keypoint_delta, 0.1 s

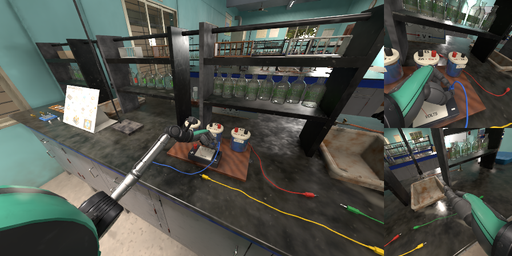R 616 253 -12, -25 70 67, 94 0 35, 0, tips 64 96 80, 23 80 105, 4 84 111, -14 78 105, -31 69 91. L 99 393 455, 69 64 -32, -44 2 -90, 0, tips 18 -37 124, 16 -57 126, 7 -45 63, -11 -43 56, -22 -42 51. Base. Head 25 28. Camera 485, -2 53 85, 100 3 0

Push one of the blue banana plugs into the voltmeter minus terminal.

R500500502500500499500500499t500500500i500500500m500500500l500500500 L501506500498501498498501498t500473488i506529486m500500500r500500500l501500500
